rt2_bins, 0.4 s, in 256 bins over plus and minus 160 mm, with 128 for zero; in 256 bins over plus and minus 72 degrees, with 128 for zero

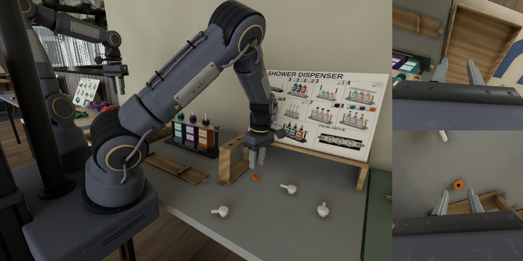R 498 -343 63, 1 0 -100, -97 26 0, 37. L 372 297 280, 0 0 -100, -19 98 0, 38. Base. Camera -163 -608 444, 72 60 -35, 63 -77 -2

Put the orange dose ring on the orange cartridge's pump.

0 127 128 95 128 128 128 169 128 128 128 128 128 128 167 128 128 128
